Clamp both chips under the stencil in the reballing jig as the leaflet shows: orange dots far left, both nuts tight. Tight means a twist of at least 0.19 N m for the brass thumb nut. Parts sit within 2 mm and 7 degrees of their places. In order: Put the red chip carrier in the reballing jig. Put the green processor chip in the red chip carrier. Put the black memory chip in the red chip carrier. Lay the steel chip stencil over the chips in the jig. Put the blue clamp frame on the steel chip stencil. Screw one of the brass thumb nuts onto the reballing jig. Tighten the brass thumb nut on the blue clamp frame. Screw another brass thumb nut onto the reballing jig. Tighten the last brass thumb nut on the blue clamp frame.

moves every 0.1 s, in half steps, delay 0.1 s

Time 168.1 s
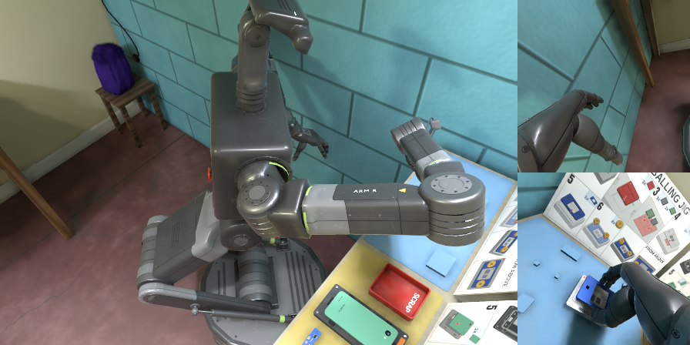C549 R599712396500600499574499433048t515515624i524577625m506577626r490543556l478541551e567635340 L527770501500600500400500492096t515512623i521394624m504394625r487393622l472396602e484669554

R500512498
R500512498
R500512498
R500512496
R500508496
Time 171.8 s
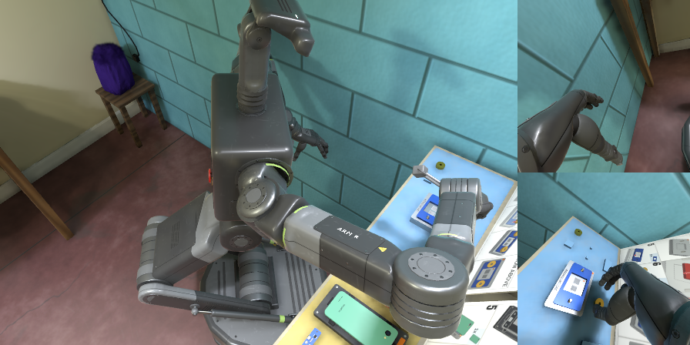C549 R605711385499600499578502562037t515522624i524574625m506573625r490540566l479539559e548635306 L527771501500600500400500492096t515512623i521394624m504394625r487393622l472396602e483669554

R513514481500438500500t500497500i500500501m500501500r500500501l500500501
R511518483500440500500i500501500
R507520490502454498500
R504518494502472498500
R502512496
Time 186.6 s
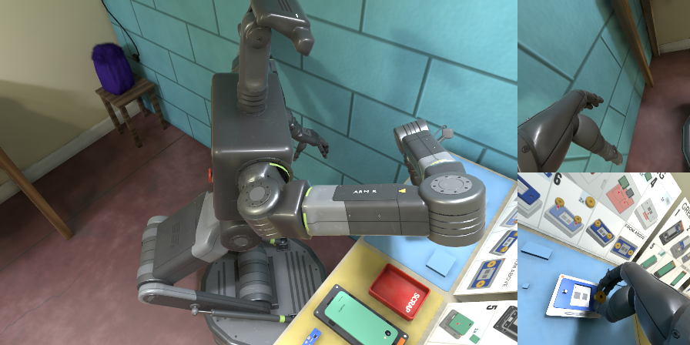C549 R593712389499600501548501412017t515528624i524560625m506560625r490543556l478542551e567634340 L527770501500600500400500492096t515512623i521394624m504394625r487393622l472396602e484669554

R500500498502434500500t499498500i500502500
R500500498502406500500t500497500i500502500m500502500e471486433
R500498498500386500500t499492500i500510500m500511500r500498504l500498503
R498496498500376498500m500510500l500499503e447496401
R498498498502376498500t500497500r500498507l501498506
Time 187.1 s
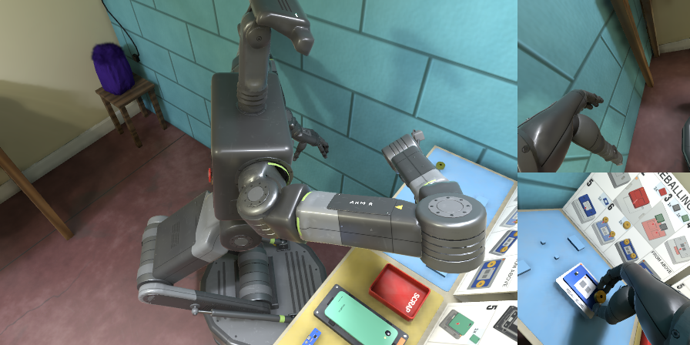C549 R593712389498600499594502465032t515521624i524568625m506568626r490542558l478541552e562632327 L527770501500600500400500492096t515512623i521394624m504394625r487393622l472396602e483669554

R498498498502376500500t500501500l501500503e433512401
R500500498502384500500r500500504l500500503e438506421
R502496500502400500500r500500502l500500502e454490454
R502496500502416500500r500500502
R500496500502426500500e479480487
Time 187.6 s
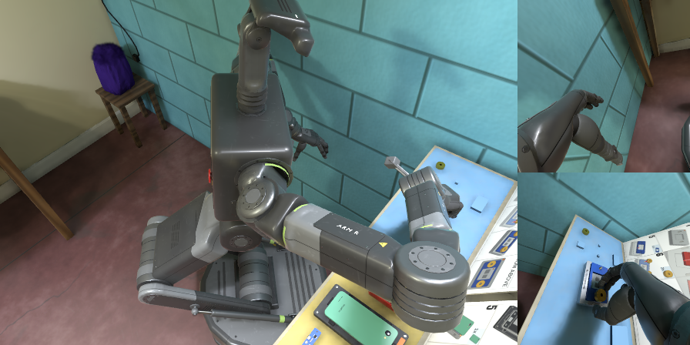C549 R591713390499600498584502554036t515521624i524572625m506572626r490541564l478540558e548633307 L527770501500600500400500492096t515512623i521394624m504394625r487393622l472396602e484669554

R500498498502432500500r500500501l500500501e490494493
R502496498502438498500e495526484
R502498498502440498500e501558478
R500500498500436500500l501499501e505578478
R500500498500426500500e516588491
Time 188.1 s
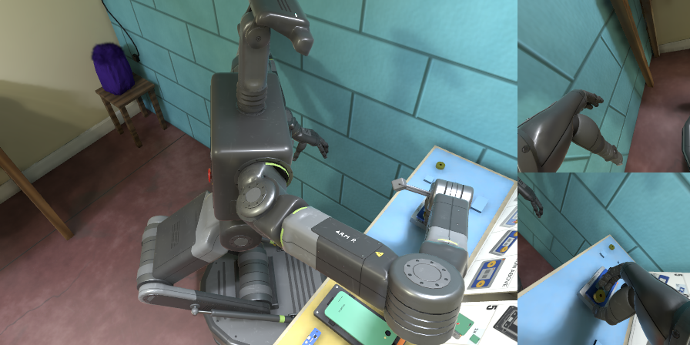C549 R591712389500600498543501590036t515521624i524572625m506572626r490541566l478540559e546636304 L527770501500600500400500492096t515512623i521394624m504394625r487393622l472396602e484669554

R498498500502416500500e522590503
R498498500502406500500e535578524
R498498500500394500500
R498498500500382500500
R498498500500376500500e564514585
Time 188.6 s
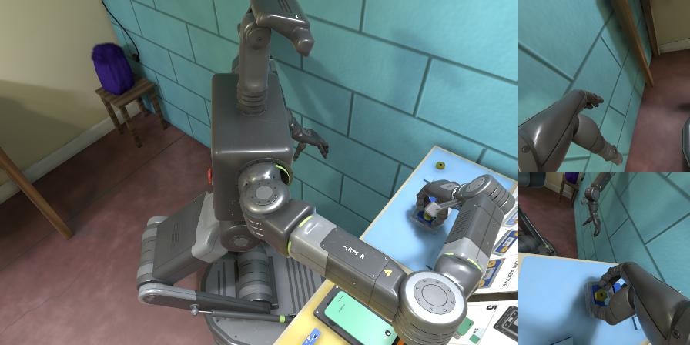C549 R591712389501600499469501595036t515521624i524572625m506572626r490540566l479539560e552654306 L527770501500600500400500492096t515512623i521394624m504394625r487393622l472396602e483669554

R498500500500376500500
R500498498498376500500e557490601
R500498498498376500500e549484600
R500498498498376498500
R500500498498384498500e528468583
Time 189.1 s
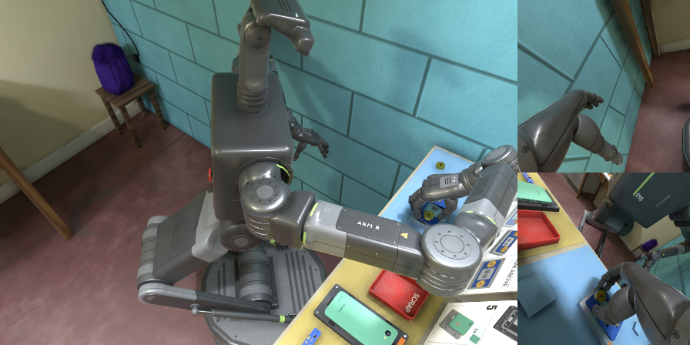C549 R591712388501600501402500522036t515521624i524572625m506572626r490540566l479539560e566655328 L527771501500600500400500492096t515512623i521394624m504394625r487393622l472396602e484669554

R500498498498400498500e517450567
R500496498498430498500e511452550
R498498496498462498500
hold
hold
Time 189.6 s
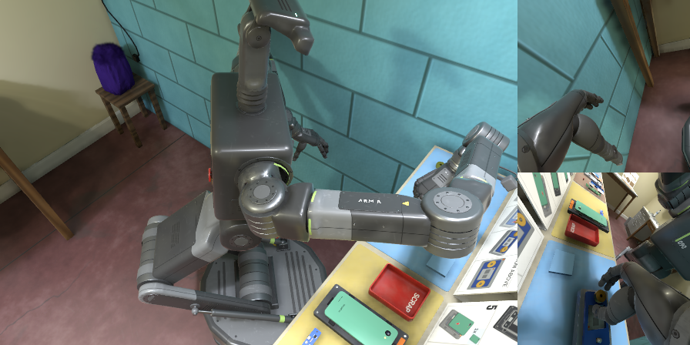C549 R592712388501600501408501461036t515521624i524572625m506572626r490540566l479539560e570648341 L527771501500600500400500492096t515512623i521394624m504394625r487393622l472396602e484669554

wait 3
R498498500500500500500
R498500500t500505500i500495500m500495500
hold
R498502498t500505500i500495500m500495500
Rt500504500i500495500m500494500
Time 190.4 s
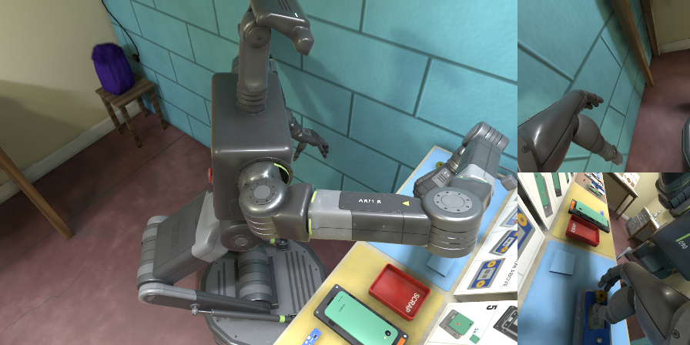C549 R592712388501600501408501461029t515524624i524568625m506569626r490540566l479539560e570648342 L527771501500600500400500492096t515512623i521394624m504394625r487393622l472396602e484669554

Rt500504500i500495500m500495500
Rt500504500i500494500m500494500
R498498498500512500500t500499500i500494500m500494500
R498498498500538500500t500503499i499498499m500498499
R500498500500570500500t501511497i499496498m500496497r500500499l500500499e490504466
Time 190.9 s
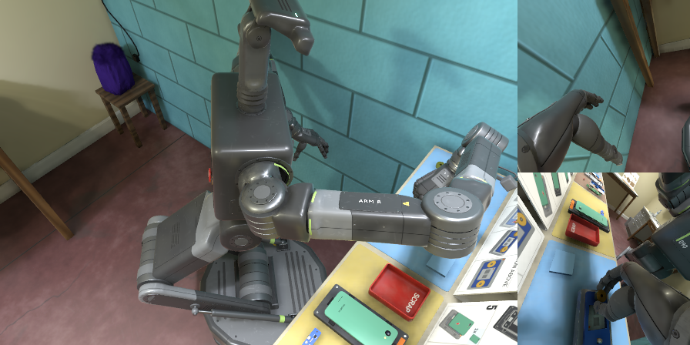C549 R591712388501600501407501463020t515527625i525562626m506562626r490540566l479539560e570648341 L527770501500600500400500492096t515512623i521394624m504394625r487393622l472396602e484669554

R500498500500598500500t502519494i498493497m500493496r500500497l500500497
R500498500500616500500t503521494i498491497m500492496l501500497e472500423
R498498498502624500500t502519494i498490496m500491496r500500497
R498498498502624498500r500500497l501501497e453494402
R498498500502624500500i498490497
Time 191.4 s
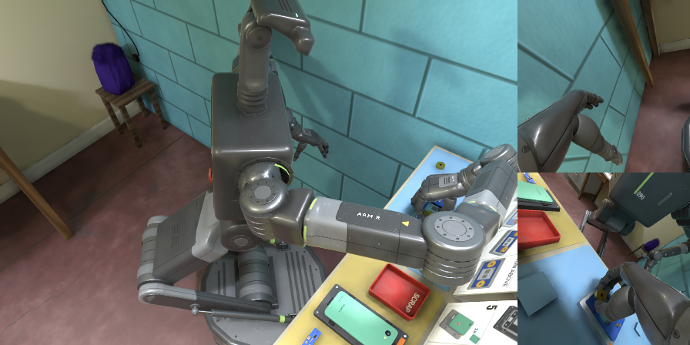C549 R591713388501600499409501541016t515530624i524562625m506561625r490540563l479539557e566649328 L527771501500600500400500492096t515512623i521394624m504394625r487393622l472396602e484669554

R498498500500622500500r500500497l500500498e441482413
R498498500502624500500t503519494r500501497l500500498
R498498500502618498500e438462433
R500498498502606498500
R500498500500594500500r500501498l500501498e465438480 Le502500500
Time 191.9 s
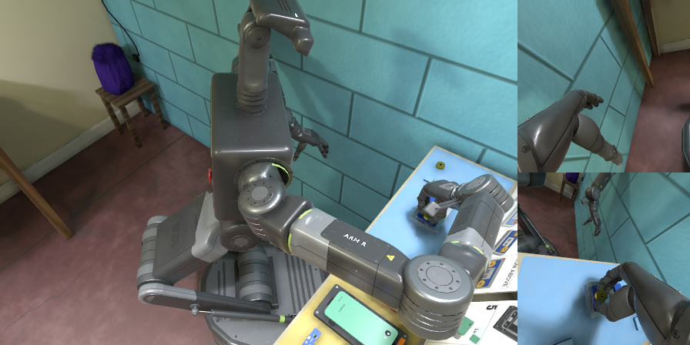C549 R591713389501600498488502599016t514530624i524561625m506561625r490541558l479540553e552645307 L527770501500600500400500492096t515512623i521394624m504394625r487393622l472396602e484669554

R500498500500584500500e476420503
R500498500502570500500
R498498498502560500500m499492497r499501499l500501499e491442518
R498498498500556500500e496482506
R498500500498560500500e504518496
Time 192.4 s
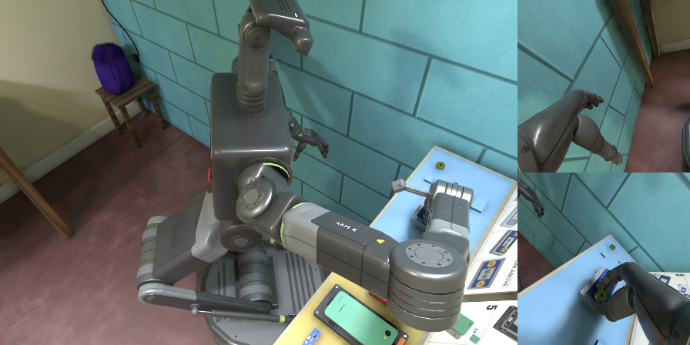C549 R591713390500600499551501586016t514530624i524561625m506561625r490542556l478541551e546629307 L527770501500600500400500492096t515512623i521394624m504394625r487393622l472396602e484669554

R500500500500570500500e509550486
R500500498500580500500e522566493
R500498498500592500500e532570508
R502500498500608500500
R500500498500620500500t505518494r500501500
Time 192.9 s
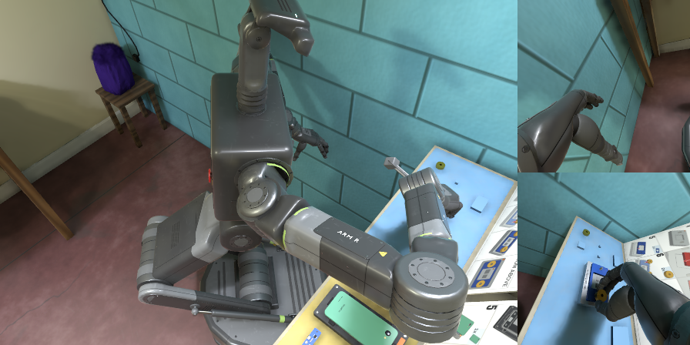C549 R591713390499600499591502542016t514531624i524561625m505561625r490543556l478542551e549639306 L527770501500600500400500492096t515512623i521394624m504394625r487393622l472396602e484668554

R500500498498626500500e573500600
R500500498498626500500e568488613
R500498498498628500500
R498498498496618500500e545496600
R498500498496598502500e530488583
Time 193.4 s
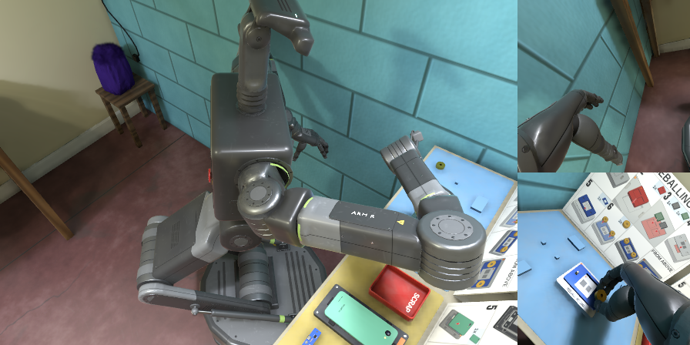C549 R592713389499600502584502446016t515530624i524561625m505561625r490543556l478542551e564640327 L527770501500600500400500492096t515512623i521394624m504394625r487393622l472396602e484669554

R498498498498568502500e515474559
R498498498498536502500
Rt502512497i499494498m500496498
R500500498500498502500t500502500i500499500m500499500
R500500498500486500500t500499500i500501500m500501500
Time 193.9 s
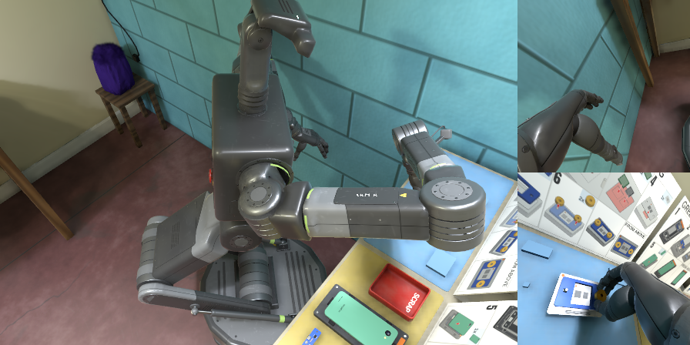C549 R592713389499600501547501412016t516530624i524562625m505561625r490543556l478542551e568637339 L527770501500600500400500492096t515512623i521394624m504394625r487393622l472396602e484669554

R500500498500466500500t500499500i500502500m500502500e491488484
R500500498500440500500t500499500i500502500m500502500
R500498498500410500500t500498500i500502500m500503500
R498498498500388500500t500493500i500508500m500508500r500498502l500499502e462494416
R498496496500380500500t499491500i500508500m501509500r500499503l500499503e449492399
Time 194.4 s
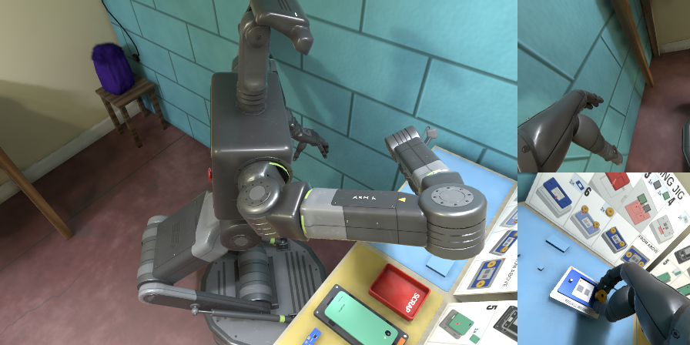C549 R592713390499600500576501435022t516527625i524564626m505564625r490543556l478542551e565635332 L527771501500600500400500492096t515512623i521394624m504394625r487393622l472396602e484669554

R498498498500376500500t500495500r500498507l501498506
R498498498502376500500t500499500r500500505l500500504e431508397
R500498498502382500500t500501500r500500502l500500502
R500498498502398500500r500500502l500500502e447492441
R500498498502414500500
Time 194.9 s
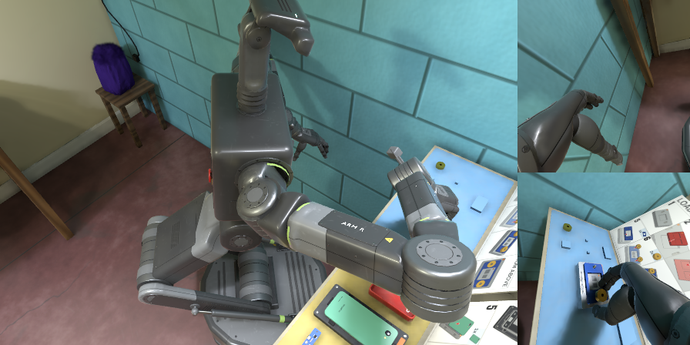C549 R591713390498600498595502531037t515521625i524572626m506573625r490542562l478540556e551635309 L527770501500600500400500492096t515512623i521394624m504394625r487393622l472396602e484669554

R500498500502422500500r500500502
R502498500502430500500r500500502l501500501
R504496498502434500500l501500501
R502496498502438500500r500499501e499538484
R500498498502438500500r500499501l500499501e503562482
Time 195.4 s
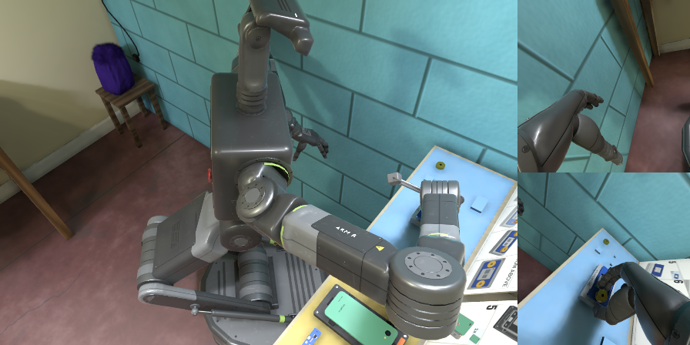C549 R591713390499600498557502582037t515521625i524572626m506573625r490541565l479540558e546633305 L527770501500600500400500492096t515512623i521394624m504394625r487393622l472396602e484669554

R498500498500430500500
R500498500500422500500
R498498502502414500500
R498500500502400500500
R498500498500386500500e557530563
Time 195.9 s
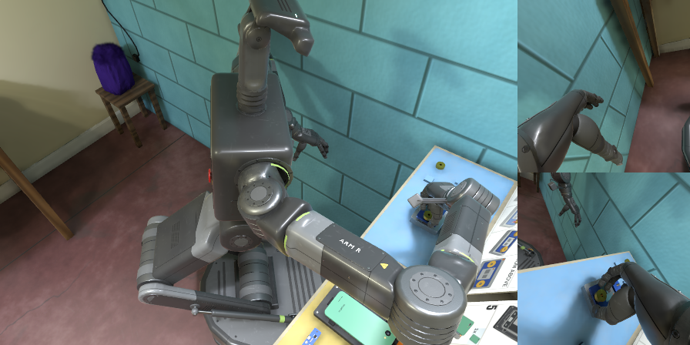C549 R591713389500600498501502600037t515521625i524572626m506573625r490540566l478539559e550646305 L527770501500600500400500492096t515512623i521394624m504394625r487393622l472396602e484669554

R500498500500376500500
R498498500500376500500e563510591
R498500500500376500500
R498500498500376500500e549498598
R500498498498376498500
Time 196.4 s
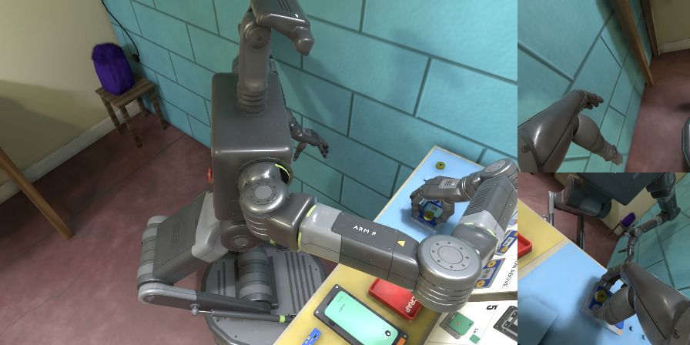C549 R591713388501600501417501555037t515521625i524572626m506573625r490540566l478539559e563652323 L527771501500600500400500492096t515512623i521394624m504394625r487393622l472396602e484669554

R500498496498382498500e530490583
R500498496498396498500e521486567
R500498496498420498500e513470551
R500498496498454498500
R500498496
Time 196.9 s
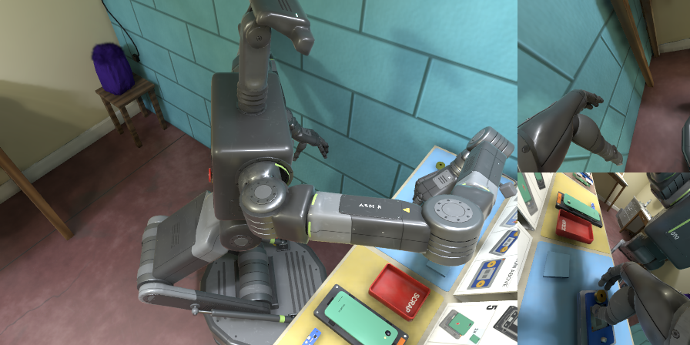C549 R591713388500600502405501468037t515521625i524572626m506573625r490540566l478539559e570649340 L527771501500600500400500492096t515512623i521394624m504394625r487393622l472396602e484668554

hold
hold
hold
Rt500501500i499499500
Rt500506500i499494500m500495500
Ri500494500
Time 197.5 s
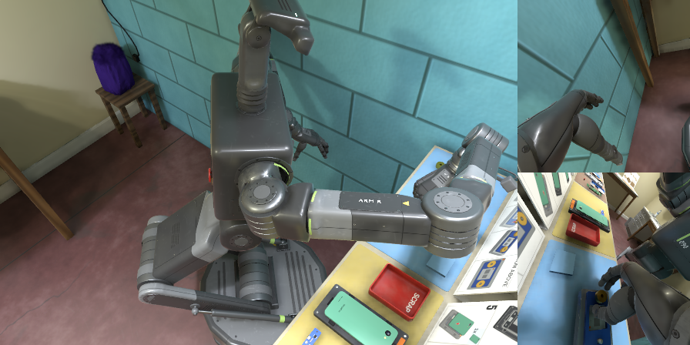C549 R592713388501600501408501461036t515521625i524572626m506573625r490540566l478539559e570648342 L527771501500600500400500492096t515512623i521394624m504394625r487393622l472396602e484669554

Rt500505500i500494500m500495500
Rt500505500i500494500m500495500
Rt500504500i500494500m500495500
Rt499500500i500494500m500495500
Ri500499500m500495500
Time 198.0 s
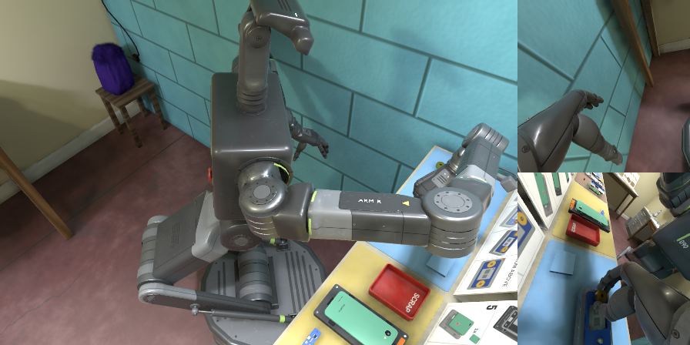C549 R592713388501600501408501461021t515528625i524563626m506565625r490540566l478539559e570648342 L527771501500600500400500492096t515512623i521394624m504394625r487393622l472396602e484669554

Rt500503499i500497499m500499500
Rt501512497i499494498m500497498r500500499l501500499
Rt502518495i499491497m500494497r500500497l501500497
Rt501516495m500494497
Rt501515496r500500497l501500497
Ri498491497r500500497l501501497
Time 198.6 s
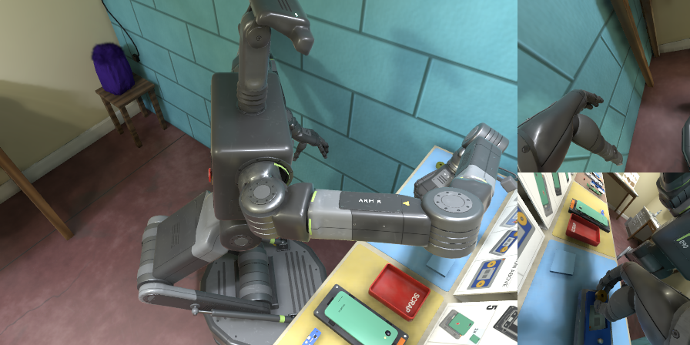C549 R592713388501600501408501461017t516530624i524561626m506562625r490540564l479539557e570648342 L527771501500600500400500492096t515512623i521394624m504394625r487393622l472396602e484669554

hold
Rt501516495m500494497r500500497l500500498
R498498500l500500498
R498498500500516500500t501517495m499493497r500501497
R498498500500544500500i498490497l500501498e495500482
R498498500500576500500t501517495r500501498
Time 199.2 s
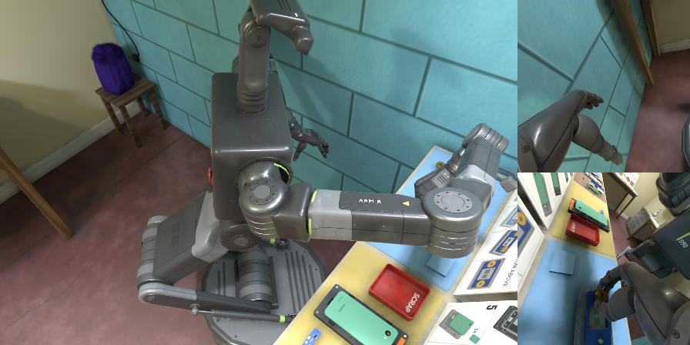C549 R592713388501600501407501464017t516530624i524561626m506562625r490540559l479540553e570648341 L527770501500600500400500492096t515512623i521394624m504394625r487393622l472396602e484668554

R498498500500602500500t502518494r500501498l500501499e481502439
R498498500500618500500t502515496i498491497m500494498l500501499
R498498500502624500500r499501499e461498408
R498498500502624500500t502514496m500495498r499501499l500501500
R498498500502624498500r499502499e443490403
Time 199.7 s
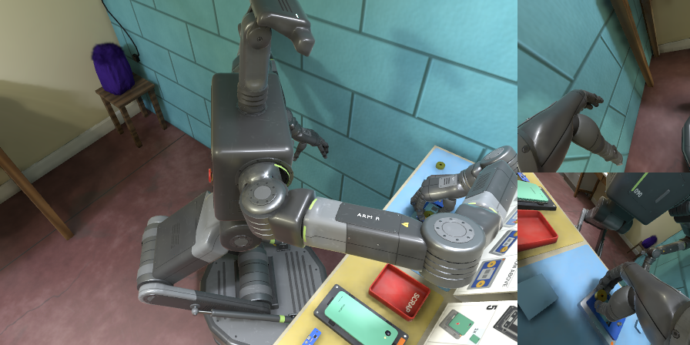C549 R591713388501600499410501545016t515530624i525561626m506561624r490542556l478541551e565649327 L527770501500600500400500492096t515512623i521394624m504394625r487393622l472396602e484669554

R500498500500624500500t503514496i498492497
R500498498500624500500r500501500e436470421
R502498498502614500500t503515495i498492497
R502498498502598498500i498491497
R502498500502588498500t503517495i498490497m500494498e467444482 Le500502500
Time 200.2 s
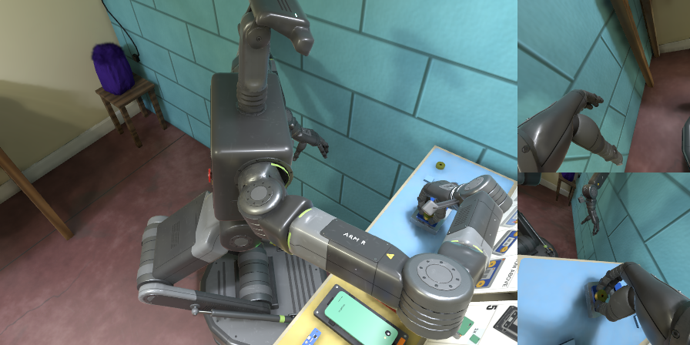C549 R591713389500600498490502600016t515530624i524561625m505562624r490543556l478542551e551643307 L527770501500600500400500492096t515512623i521394624m504394625r487393622l472396602e484668554

R502498500500578498500t503519494i497488496m500492497
R502498500500566500500
R500498500500558500500e493444518
R500498498502556500500t503517495i498490496m501494498e497476510
R500500498500558500500t503515496i498491497m501495498e500510494
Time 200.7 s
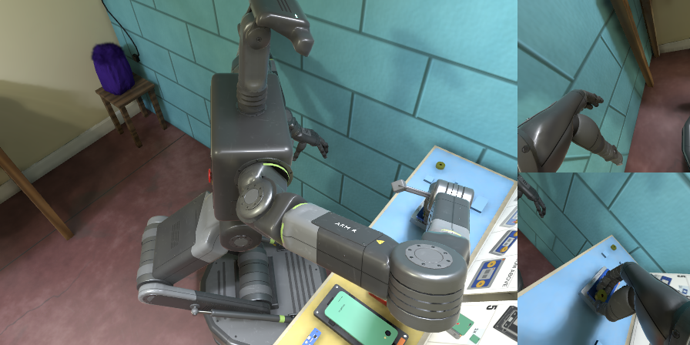C549 R591713390500600498546502589016t515530624i524561626m505561624r490543556l478542551e546629307 L527770501500600500400500492096t515512623i521394624m504394625r487393622l472396602e484669554

R500500498500568500500t503514496m500495498e507546486
R500500500500580500500e520564491
R502498498500592500500t504517495i498489497m500493498e530564508
R502498498500608500500t504519494i498488496m500492497
R502498498500620500500
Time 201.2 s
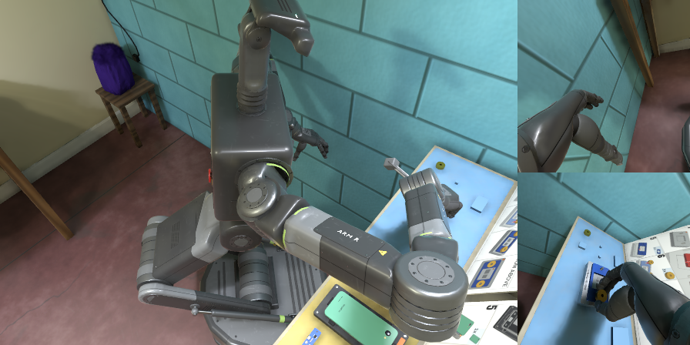C549 R591713390499600499590502544016t515530624i524561626m506562625r490543556l478542551e549638306 L527770501500600500400500492096t515512623i521394624m504394625r487393622l472396602e484669554

R500498498500624498500e569494599
R500498498498626500500t503520494e566484611
R500498498498624500500e556486611
R500500498498620500500
R498498498498598500500e530498577
